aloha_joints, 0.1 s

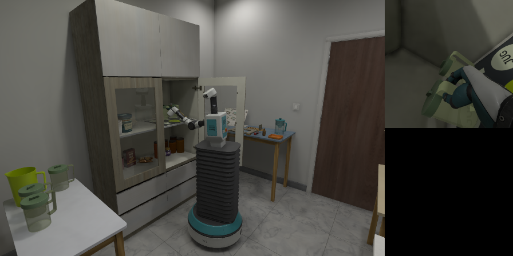R joints 71 9 62 118 59 -38, 779 -407 1233, 93 -34 11, -34 -94 -5, 14, tips 15 33 124, 24 60 125, 6 63 125, -10 41 59, -22 41 54. Torso joints 299. Base. Camera -583 1744 1558, 42 -88 -23, -90 -43 -1
[1.231, 0.159, 1.082, 2.064, 1.026, -0.663, 0.14, 0.015, 0.033, 0.124, 0.024, 0.060, 0.125, 0.006, 0.063, 0.125, -0.010, 0.041, 0.059, -0.022, 0.041, 0.054, 0.299, 0.000, 0.000, 0.000]

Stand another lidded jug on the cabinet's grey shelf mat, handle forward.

[1.230, 0.159, 1.083, 2.064, 1.027, -0.664, 0.43, 0.015, 0.018, 0.124, 0.024, 0.075, 0.125, 0.006, 0.075, 0.125, -0.010, 0.040, 0.066, -0.021, 0.040, 0.059, 0.299, 0.000, 0.000, 0.000]
